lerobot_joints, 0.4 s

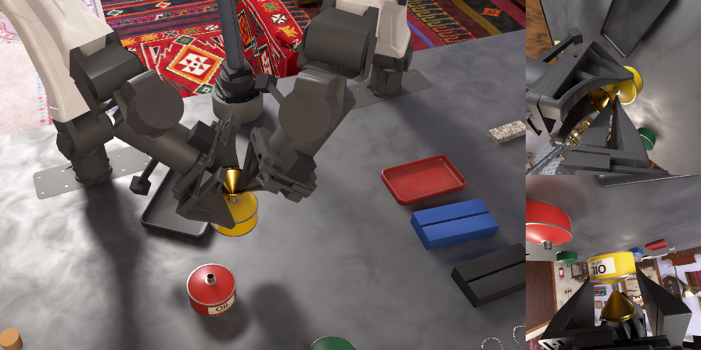R joints 19 -25 141 15 59 -24, 321 -133 909, 44 70 -57, -84 54 1, 69. L joints 47 32 65 55 66 38, 323 -116 947, -1 -59 -80, 25 78 -58, 5. Camera 827 -305 1519, -64 28 -72, 40 92 0
{"right_j1.pos": 19.2, "right_j2.pos": -24.9, "right_j3.pos": 141.0, "right_j4.pos": 15.2, "right_j5.pos": 59.2, "right_j6.pos": -23.9, "right_grip.pos": 92, "left_j1.pos": 46.5, "left_j2.pos": 32.3, "left_j3.pos": 65.1, "left_j4.pos": 54.7, "left_j5.pos": 65.6, "left_j6.pos": 38.0, "left_grip.pos": 7}

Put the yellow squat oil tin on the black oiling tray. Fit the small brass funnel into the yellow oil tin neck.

{"right_j1.pos": 19.2, "right_j2.pos": -24.9, "right_j3.pos": 141.0, "right_j4.pos": 15.0, "right_j5.pos": 59.1, "right_j6.pos": -23.9, "right_grip.pos": 78, "left_j1.pos": 46.5, "left_j2.pos": 32.3, "left_j3.pos": 65.7, "left_j4.pos": 54.0, "left_j5.pos": 65.6, "left_j6.pos": 38.0, "left_grip.pos": 27}
